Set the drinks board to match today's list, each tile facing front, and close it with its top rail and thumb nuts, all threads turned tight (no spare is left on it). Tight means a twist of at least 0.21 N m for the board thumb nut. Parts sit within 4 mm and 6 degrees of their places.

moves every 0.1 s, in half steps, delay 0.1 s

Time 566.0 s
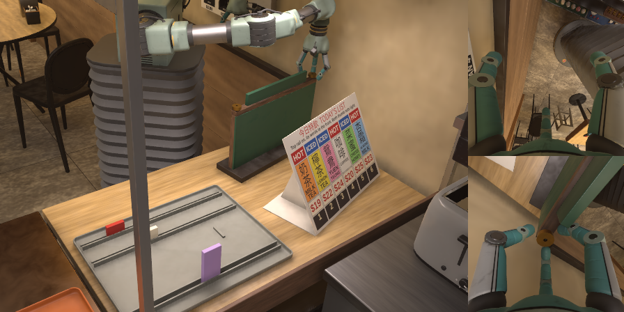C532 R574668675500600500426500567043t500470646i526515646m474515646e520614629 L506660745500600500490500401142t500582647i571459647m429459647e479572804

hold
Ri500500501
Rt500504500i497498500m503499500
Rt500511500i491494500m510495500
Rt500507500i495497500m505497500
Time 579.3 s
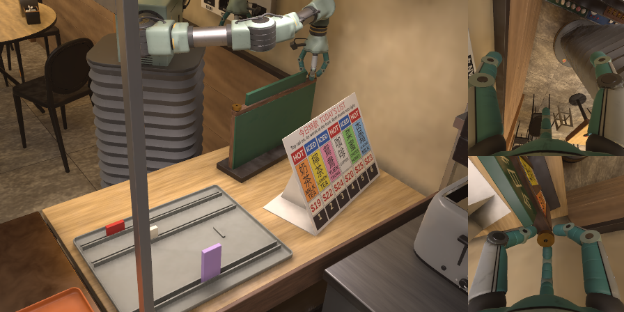C532 R574668675500600500515500599037t500473645i524510645m478516646e520618629 L506660745500600500490500401142t500582647i571459647m429459647e479573804

Rt500498501i501502501
R496478497
R496452497t500499500m499500500
R491424503t500499500
R484408509t500497500i502502500m498501500
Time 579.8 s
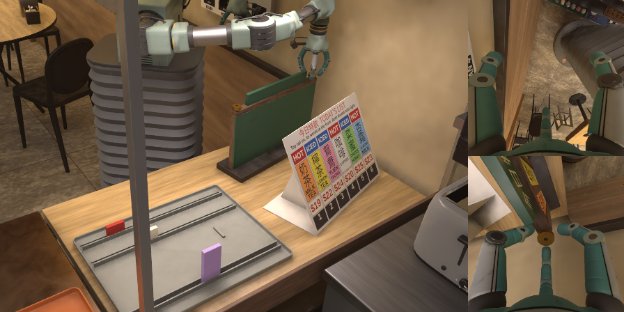C532 R574666675500600500515500599044t500470647i526515646m474516647e520616629 L506660745500600500490500401142t500582647i571459647m429459647e479573804

R462410530m498501500
R437420554i502502500m498501500
R413438578t500497500i503502500m497501500
R398452591
R393462594t500496500i504502500m496502500
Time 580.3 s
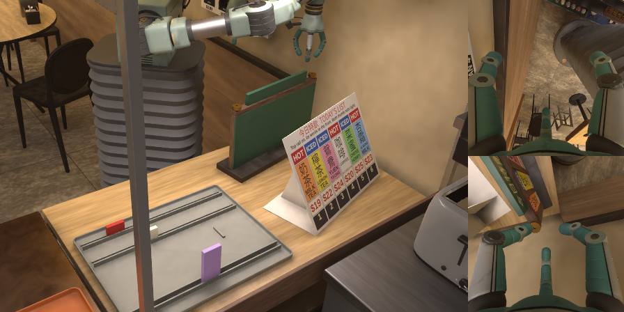C532 R567651682500600500515500599050t500467647i529517647m472517647e519606632 L506660745500600500490500401142t500582647i571459647m429459647e479573804

R398466591t500498500i502501500m498501500
R411472577t500497500i503501500m497502500
R428476562
R450484540t500499500m499501500
hold
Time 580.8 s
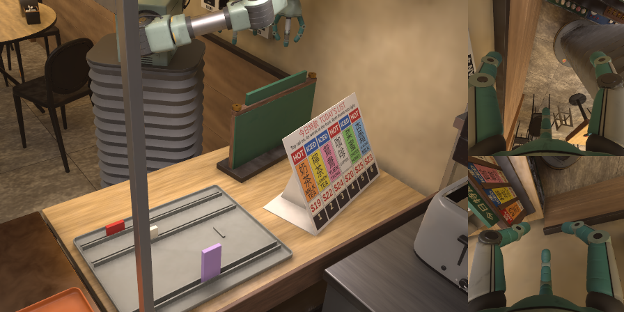C532 R550645699501600499515501599059t500462647i533519647m468519647e517602638 L506660745500600500490500401142t500582647i571459647m429459647e479573804

hold
hold
hold
hold
hold
